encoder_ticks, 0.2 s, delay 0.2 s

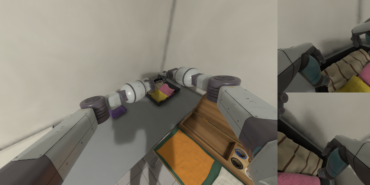R joints 89 36 -97 42 84 -16 -10, 1012 -443 893, 32 -20 -93, 91 33 25, 49, tips 21 23 153, 30 92 154, 6 92 154. L joints 81 -4 -86 53 13 -57 102, 910 -248 894, 33 -26 -91, -92 -30 -25, 49, tips 21 -23 153, 30 -92 155, 6 -92 154. Torso joints 531. Base. Head -10 42. Camera 157 -14 1514, 73 -13 -67, -17 -98 0
3064,2460,945,2528,3007,1864,1936,49,21,23,153,30,92,154,6,92,154,2967,2003,1070,2647,2196,1404,3208,49,21,-23,153,30,-92,155,6,-92,154,531,0,0,2048,1934,2527

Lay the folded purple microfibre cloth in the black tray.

3099,2486,921,2574,3013,1830,1953,49,22,23,153,30,93,154,6,92,154,2985,2032,1075,2718,2223,1357,3189,49,22,-23,154,30,-93,155,6,-93,154,531,0,0,2048,1933,2527
